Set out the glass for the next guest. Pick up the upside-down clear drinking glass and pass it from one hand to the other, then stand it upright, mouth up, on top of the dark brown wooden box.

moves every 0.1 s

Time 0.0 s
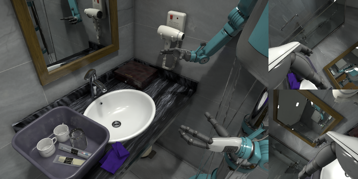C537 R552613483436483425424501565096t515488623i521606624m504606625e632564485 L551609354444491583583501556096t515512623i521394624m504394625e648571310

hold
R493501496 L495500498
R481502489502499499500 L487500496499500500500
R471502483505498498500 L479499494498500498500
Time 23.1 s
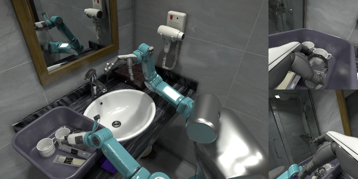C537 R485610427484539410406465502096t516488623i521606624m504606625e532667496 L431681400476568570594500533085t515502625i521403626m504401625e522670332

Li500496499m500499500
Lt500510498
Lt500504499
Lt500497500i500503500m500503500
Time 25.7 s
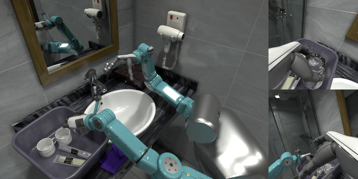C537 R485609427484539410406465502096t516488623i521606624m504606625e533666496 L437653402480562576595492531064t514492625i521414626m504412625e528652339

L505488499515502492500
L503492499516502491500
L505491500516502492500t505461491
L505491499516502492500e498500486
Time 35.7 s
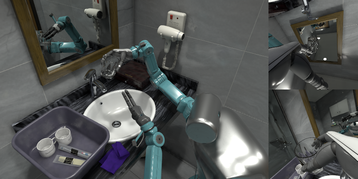C537 R471615458450539423413478545069t515504626i521588626m504589625e541668503 L494631408457410496525492404096t515512623i521394624m504394625e523702323

R497510535499518497500
R499510535499517497500
R499510535498517497500
R499510535498517497500
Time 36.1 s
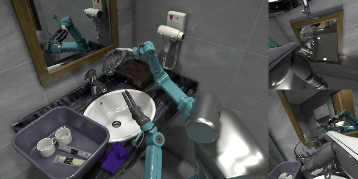C537 R469619474433540437427483566069t514504626i521588626m504589625e547670508 L494631408457410496525492404096t515512623i521394624m504394625e523702323

R500510534498517497500 L500500500
R501510534498517496500
R501509534499517496500
R501509534499517497500e509499506
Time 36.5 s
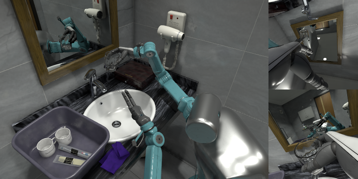C537 R469624490422542454445489583069t514504626i521588626m504589625e551671510 L494631408457410496525492404096t515512623i521394624m504394625e523702323

R502509534498518497500
R504508535498518497500
R504508534499517497500
R505509534499517497500
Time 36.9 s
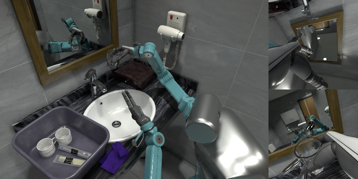C537 R470627504415544472466493594069t514504626i521588626m504589625e554671512 L494631408457410496525492404096t515512623i521394624m504394625e523702323

R505509534498517496500
R506508534498517496500
R507508533498517497500
R508508533499518497500
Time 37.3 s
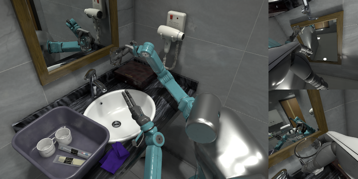C537 R474632521413549496494497600069t514504626i521588626m504589625e554671512 L494631408457410496525492404096t515512623i521394624m504394625e523702323

R508508533499518497500
R509508533498517497500
R510509533498517497500
R511510532499517497500e501498502
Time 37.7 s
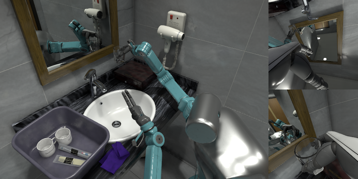C537 R477636535416552514516499599069t514504626i521588626m504589625e554672512 L494631408457410496525492404096t515512623i521394624m504394625e523702323

R513511532499517497500e502499502
R516514534498516497500e506502503
R517520536498515497500
R518526534499510498500
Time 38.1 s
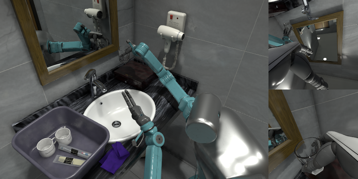C537 R485644552425557534541500591069t514504626i521588626m504589625e557672513 L494631408457410496525492404096t515512623i521394624m504394625e523702323

R518531528500506499500
R514533519
R509533511
R505529505
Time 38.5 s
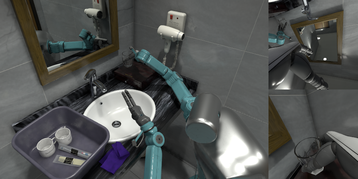C537 R490659560426557536544500590069t514504626i521588626m504589625e570677517 L494631408457410496525492404096t515512623i521394624m504394625e523702323

R503523502
R501512500
hold
R500500500t503530498i499476498m501488499
hold
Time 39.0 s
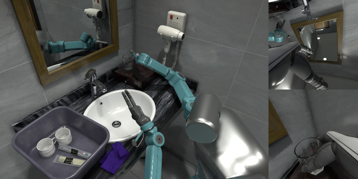C537 R491664560426557536544500590069t514504626i521588626m504589625e575678518 L494631408457410496525492404096t515512623i521394624m504394625e523702323

hold
hold
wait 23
R500503500
R500508500
